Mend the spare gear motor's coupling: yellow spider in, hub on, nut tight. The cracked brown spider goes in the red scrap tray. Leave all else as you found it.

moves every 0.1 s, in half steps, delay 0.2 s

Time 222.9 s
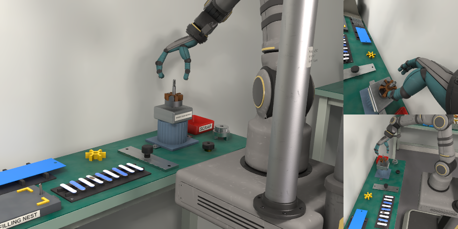C517 R505568578495598480403501525056t512504604i520573606m506573605e555496514

Ri500501500
Rt501497500i498505500m499490497
Rt501491500i496510500m498474485
Rt501487499i494513498m499468469
Rt500488499i494511498m501475466
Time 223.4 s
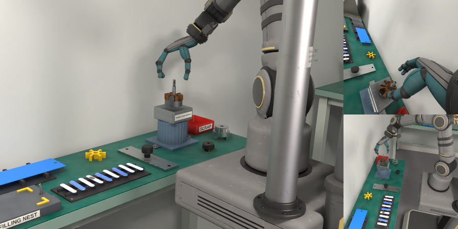C517 R505568578495598480403500525056t512503605i519576606m505568604e555496514

Rm501488475
hold
Rm500498494
Rm500499495
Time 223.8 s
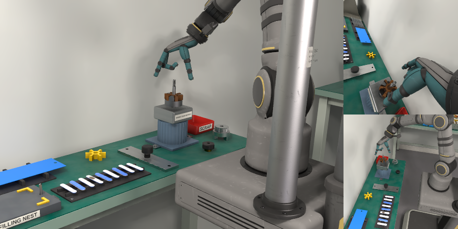C517 R505568578495598480403500525061t513490603i513589604m505538568e555496514

R500512500t500509501i500495502
R502530500500496500500i500489502
R504548500500494500500i500489502
R504556502498494500500t500505500i500495500
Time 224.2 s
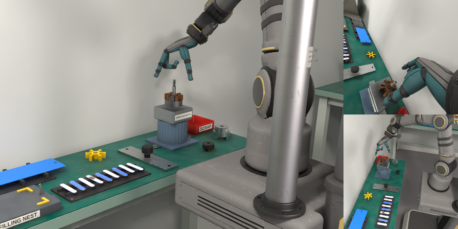C517 R505569578495598480403500525055t513494604i513587605m505536563e555496514

R502554502500496500500t500504500i500497499
R502546500t500505500i500498500
R500534500500498500500t500513501i500488501m500500498
Rt499500500i500499500m500501500
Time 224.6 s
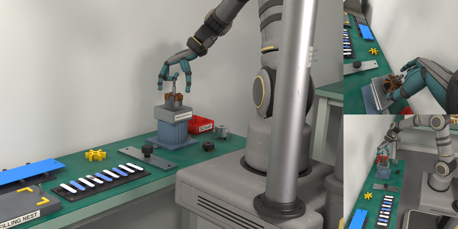C517 R506578578495598480402500522043t513501604i513577605m505536562e555498518

Rt500498500m500500501
Rt500494499i500505499
R500500500
Rt500499500
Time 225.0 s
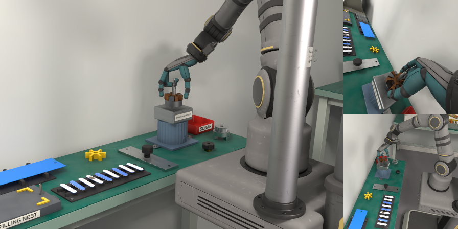C517 R506581578495598480402500521039t513504605i513575605m505537562e555499520

Rt500503500i500497500
Rt500506500i500494500
Rt500505500
Rt500504500i500495500
Rt500504500i500495500
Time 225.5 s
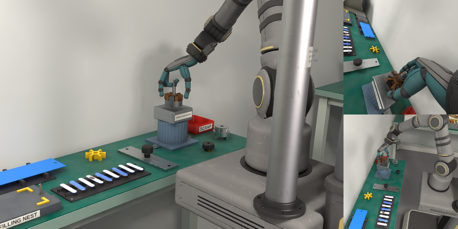C517 R506581578495598480402500521036t513506604i513572605m505536563e555499520

Ri500495500
Rm500500499
Rt501509500i501490500m500500498
Rt501516499i502484498m500500497
hold
R500498500t501518498i502483497m500500497
R500488500i501483497
R500476500m500500497
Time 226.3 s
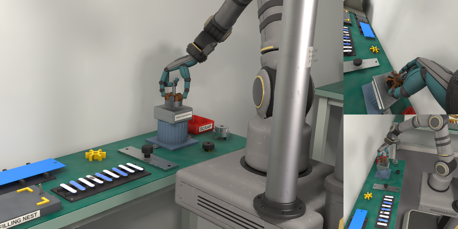C517 R506581578495598480402500521031t513509605i513568605m505536560e555499520

R500466500
R500464502
R500462502m501500497
R500462502
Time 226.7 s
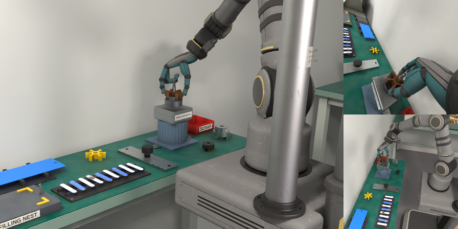C517 R506579578495598480402500521031t513509605i513568605m505536557e555498518

R500462500
R500464500
R500464500m500501499
R502462504
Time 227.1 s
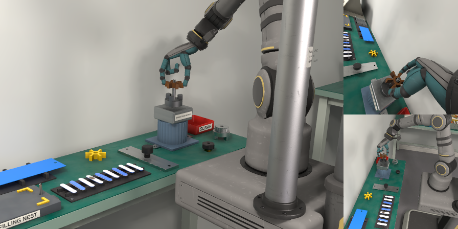C517 R506572578495598480402500521031t513509605i513567605m506536554e555497516

R508460516500498500500
R517462536500494500500
R531476565500492500500
R546494593500488500500
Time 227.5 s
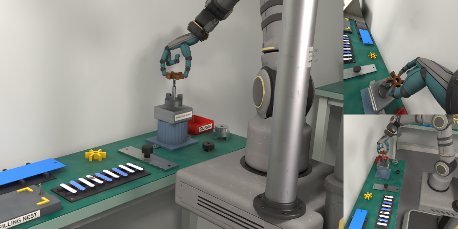C517 R506565579496598480402500521031t513509605i513567605m506537553e556496514

R554520609500488500500
R556544609500486500500
R548572595500486500500
R540594579500486500500
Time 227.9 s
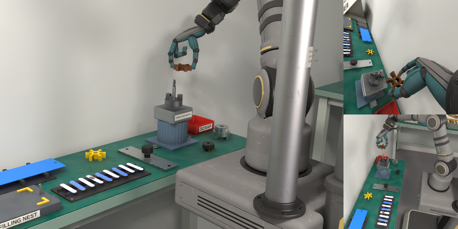C517 R511563590497598480401500516031t513509605i513567605m506537553e556502526

R529612557500486500500
R521622542502488500500
R513616526502488500500
R506604514502490500500
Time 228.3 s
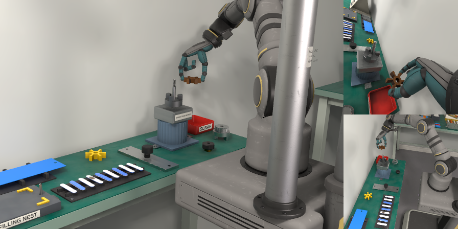C517 R520577607499598478400500507031t513509605i513567605m506537553e557517542

R502580506500492500500
R502558502
R500532500
R500514500502498500500
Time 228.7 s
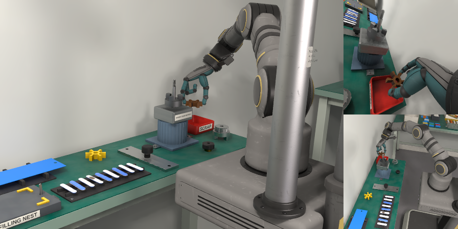C517 R522596610500598479400500500031t513509605i513567605m506537553e557528549

hold
hold
hold
hold
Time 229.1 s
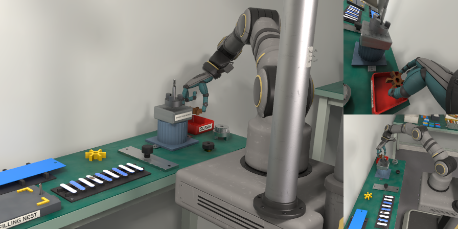C517 R522600610500598479400500499031t513509605i513567605m506537553e557531550

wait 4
R502516498
R504534498
R504548498
R502550498
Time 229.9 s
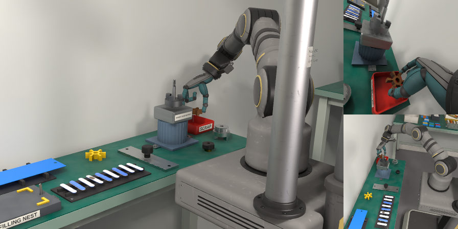C517 R522601610500598479400500499031t513509605i513567605m506537553e557531550

R500548500
R500540500
R500526500
R500512500
